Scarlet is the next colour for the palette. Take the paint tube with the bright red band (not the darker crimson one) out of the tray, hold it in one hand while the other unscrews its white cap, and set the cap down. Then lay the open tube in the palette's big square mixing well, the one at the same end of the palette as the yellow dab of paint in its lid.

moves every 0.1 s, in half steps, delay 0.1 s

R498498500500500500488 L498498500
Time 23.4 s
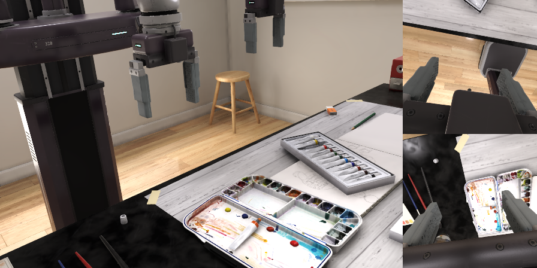C522 R480550406499600500577500564094e437441424 L538541488501600500423500436094e500425497

R498498500500524500500 L501508492498494502500
R498498502500564500487 L512524480495486503500
R498500502500590500500 L522540467491478505500
R498500500500598500488 L528554456489470506491
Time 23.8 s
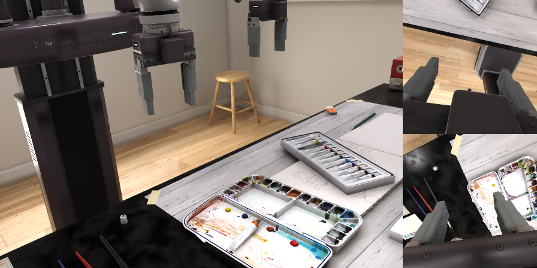C522 R480550406499600500592501539070e437441424 L540545485499600498428498431094e503427496

R498498500500596500500 L530558452489466506500
R496498499500596500488 L530558452487466506487
R496498501500598500500 L530554456486466508500
R496498501500598500488 L529552460488466510487
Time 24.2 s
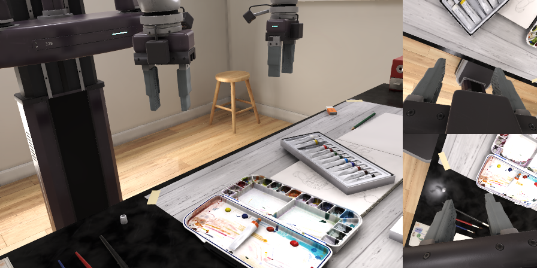C522 R481550405499600501595501470046e437441424 L546558475495599489446488416073e513438492

R498498502498598500500 L529552462488466510500
R498498500498598500492 L526550464488466510488
R498498500500598500500 L524548466488464510500
R496498499500596498500 L524544468490466512490
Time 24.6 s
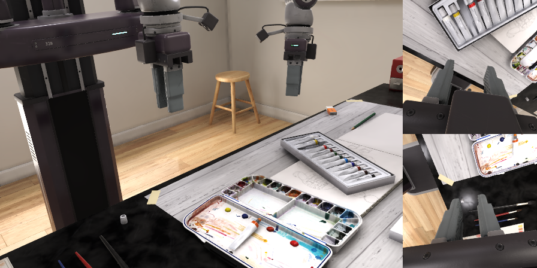C522 R481550406499600500552501415026e437441424 L552569468490598480470478407048e522451490

R496498501500574498500 L523544472490466512500
R498498502500536500500 L521542473489466514496
L520538477489466514500
L519538481491466515500
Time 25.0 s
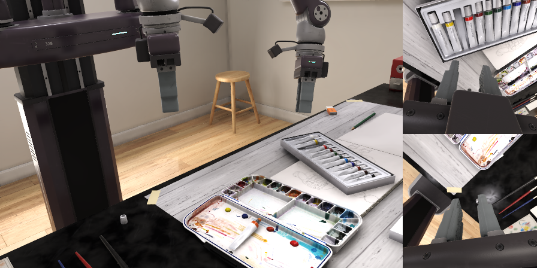C522 R481550406499600501512501401026e437441424 L557579462486595471496470405034e527464489

L519536483495466515500
R496498499 L517536487500466514500
L516534489500472510500
L514532492501482504500
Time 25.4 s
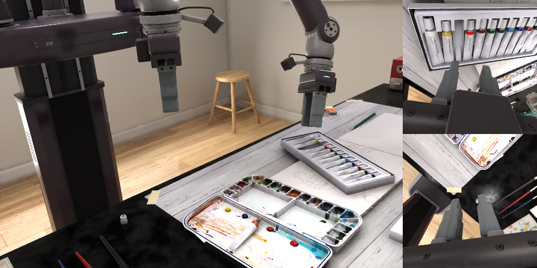C522 R481550406499600501513501401026e437441424 L561587459483592465522469407034e531475489

L509524495
L504510499500498500500
hold
hold
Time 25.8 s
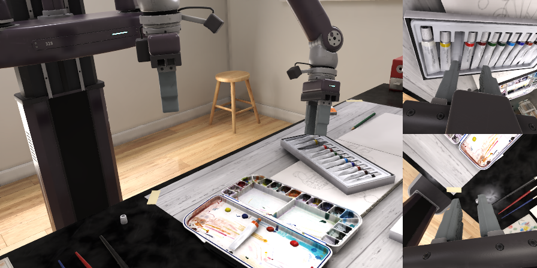C522 R481550406499600501513501401026e437441424 L563591458483592465528470409034e532482489

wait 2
L496496499
R496498501
R494498501 L496496501
L496496501
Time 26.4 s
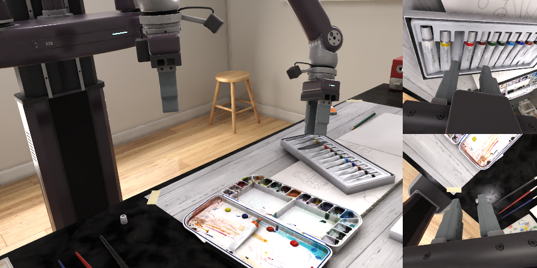C522 R480550406499600501513501401026e437441424 L563591458483592465528470409034e532482489

hold
R498498500
L498498500500500500497
L498502500
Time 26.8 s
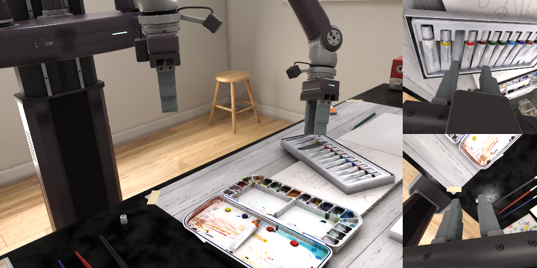C522 R480550406499600501513501401026e437440424 L563591458483592465528470409034e532482489

L498506500500498500497
L500506500
L500506500500500498497
L500506500
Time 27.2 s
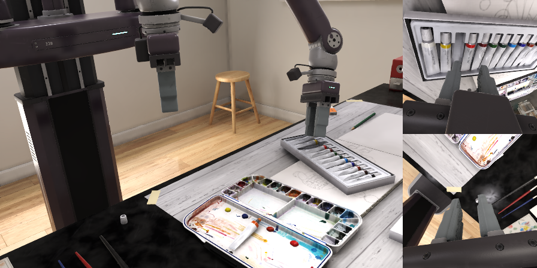C522 R480550406499600501513501401026e437440424 L563593458483592465529470409025e532483489

L500508500500500500497
L500508500
L500508500500500500497
L500506500
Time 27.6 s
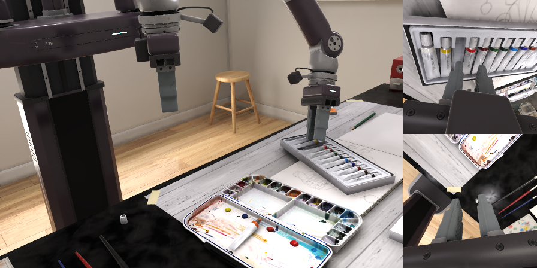C522 R480550406499600501513501401026e437440424 L563595458483592465528470409019e532485489

L500506500500498498497
L500506500
L500506498500500500500
L502506498
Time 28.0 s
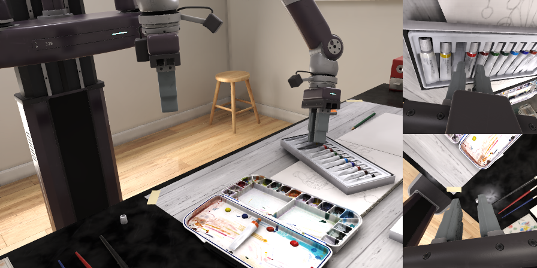C522 R480550406499600501513501401026e437440424 L564597457484592465529470409016e532487489

L502506500
L500506500
L500506500
L500506500
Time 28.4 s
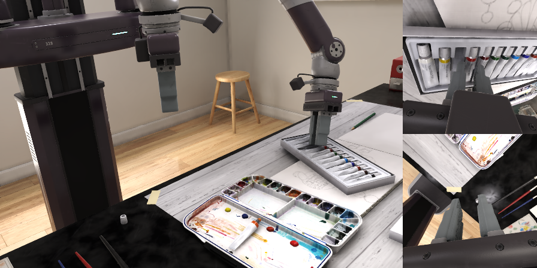C522 R480550406499600501513501401026e437440424 L565599457484592465529470409016e532490489

L502506500
L502506498
L502506498
L498496500
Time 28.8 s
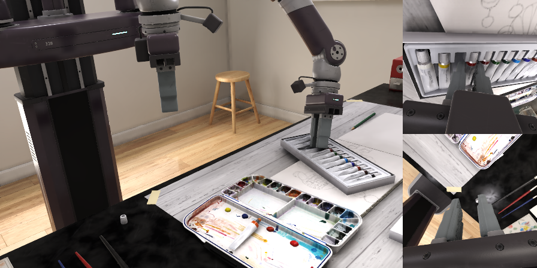C522 R480550406499600501513501401026e437440424 L565600457483592465528470409016e532492489

hold
hold
hold
hold
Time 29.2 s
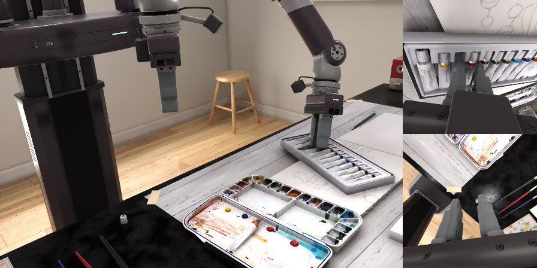C522 R480550406499600501513501401026e437441424 L566600457484592465529470409016e532492489

hold
L498500500
L498504500
hold
L496502501500500500497
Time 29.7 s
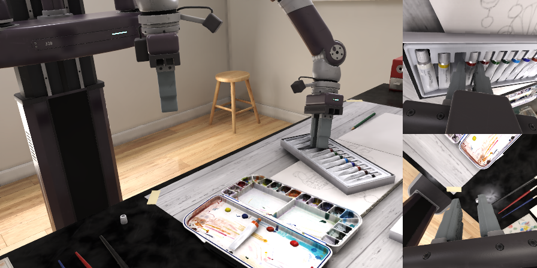C522 R480550406499600501513501401026e437440424 L566600457484592465528470409016e532493489

hold
L498502500500500500497
hold
L498502500500500500497
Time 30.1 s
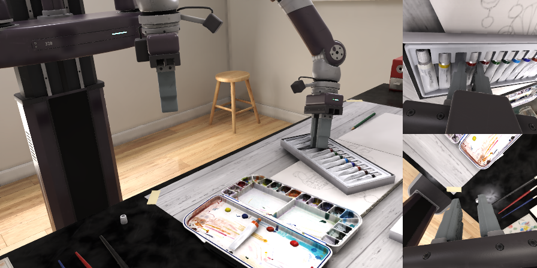C522 R480550406499600501513501401026e437441424 L566600457484592465528470409014e532493489

L496496499
L496488499
L498480500
L498474502
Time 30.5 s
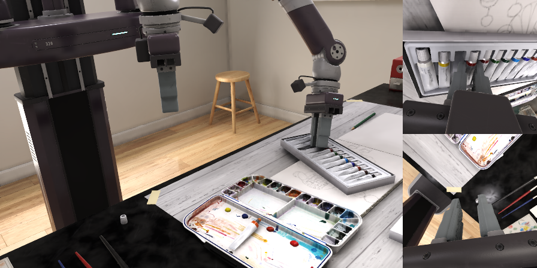C522 R480550406499600501513501401026e437441424 L566599457484592465529470409014e532492489

L496482501
L496492501
hold
hold
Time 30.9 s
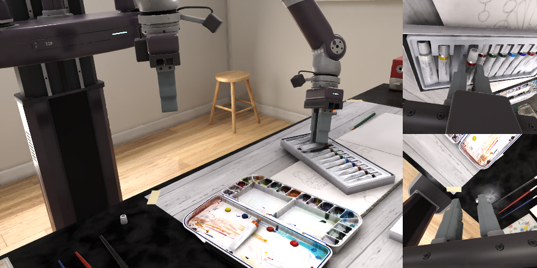C522 R480550406499600501513501401026e437440424 L565596457484592465529470409014e532489489

L494476501
L491454503500502498500
L489454504499514494500
L489468506499528492500
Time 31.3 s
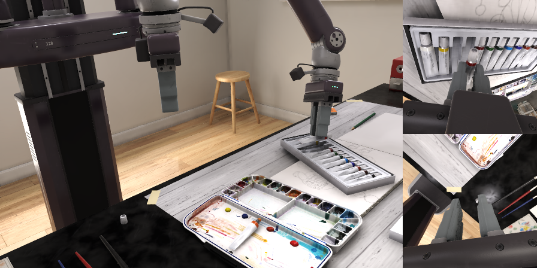C522 R480550406499600501513501401026e437440424 L565591457484592465527470409014e532484489

L489476506500536490500
L489478506500538490500
L487478506500538490500
L487478506498536489500
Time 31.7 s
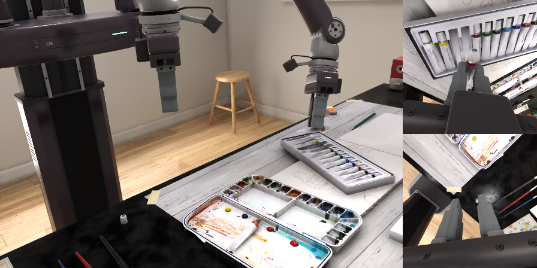C522 R480550406499600501513501401026e437441424 L563586459482593469500468405014e531478488

L486480508498536489500
L486480508498538489500
L485480507497538491500
L483482507499536492500
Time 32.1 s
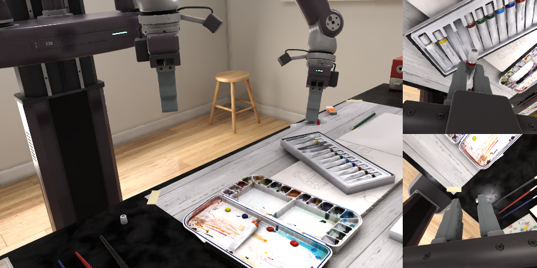C522 R480550406499600501513501401026e437440424 L561582460481594472472468410014e530473488

L483482507499536492500
L485482507497538491500
L483482507497538491500
L482484509497538493500
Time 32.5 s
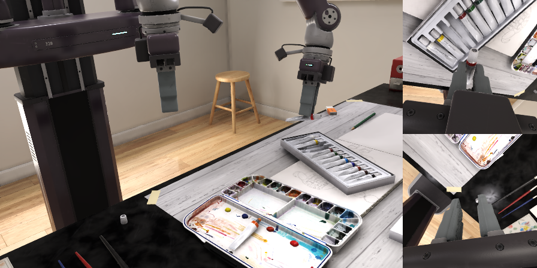C522 R480550406499600501513501401026e437441424 L558579462480595476447469421014e529469488

L482484509497538493500
L482484509497536493500
L483484507497536493500
L483486507497538493500
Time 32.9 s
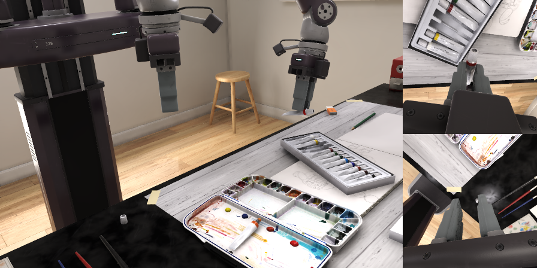C522 R480550406499600501513501401026e437441424 L555576463479596480426470439014e527465487

L483486507497538495500
L480486509499538496500
L481488507497538495500
R499500504500500498500 L481488507497538495500
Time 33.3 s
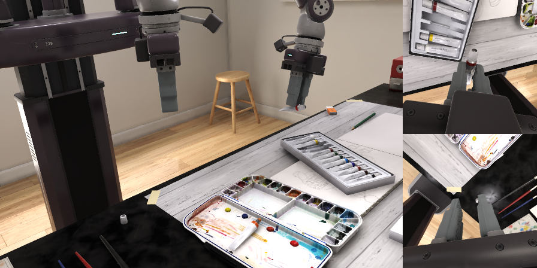C522 R480550406499600501513501401026e437441424 L551574465477596484411473463014e525462487

R514504523505500493500 L483488507497538495500
R533510544512502488500 L483490507496538497500
R554516566518504481500 L483490507496538497500
R565520580523504473503 L483492505496536497500
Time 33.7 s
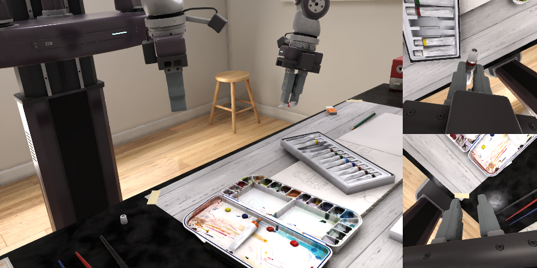C522 R485551412505600506512505401026e438441425 L548572466476596488404474490014e524459486

R568522587525504470500 L483492505496536497500
R567520583525504470500 L483492505496538499500
R564520578527504470500 L481492505496538499500
R562518574527504470504 L481494503494538499500
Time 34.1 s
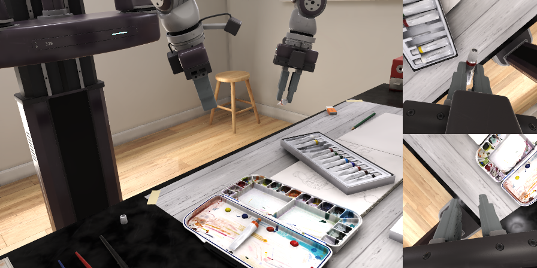C522 R500556429524594522511520403029e442447429 L545571467474596492405476517014e522457485

R560514567527504470500 L484494501494538499500
R554514564527504470500 L486496502496538499500
R551512559527504470500 L486496502496536499500
R547512555527504470500 L486496502494536501500
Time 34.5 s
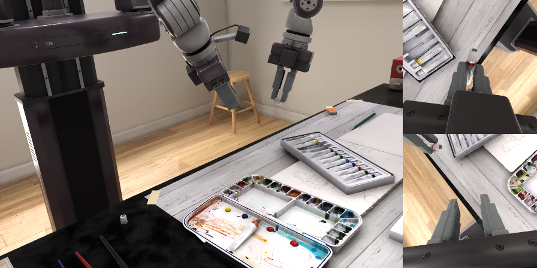C522 R512560443543582538514536408033e444457432 L542570468473596496413477544014e521456484

R544510552529504471500 L486498502494538501500
R541510548529504471500 L488500500494538501500
R538508541529502471500 L488500498494538501500
R535508534527502470500 L488500498496536501500
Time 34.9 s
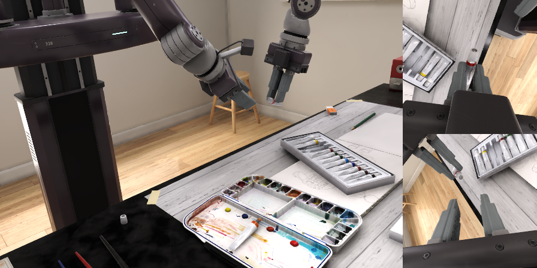C522 R522563454558563551520550416033e445471433 L540570468471596499429479567014e520456483

R528506527520502477500 L490500498496530501500
R519506519513502484500 L492500499496522501500
R510502512508502491500
hold
